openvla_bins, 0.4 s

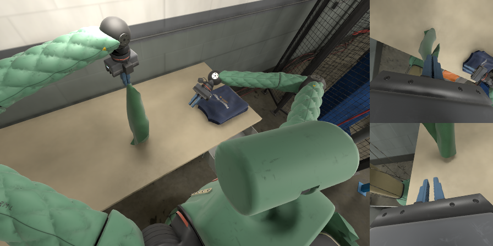R 42 -113 1021, -66 74 12, -66 -65 38, 12. L -240 -171 694, -14 50 85, 69 -57 45, 2. Base. Camera 1828, 9 -56 -82

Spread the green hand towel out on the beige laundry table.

128 128 128 128 128 128 28 128 128 128 128 128 128 0 128 128 128
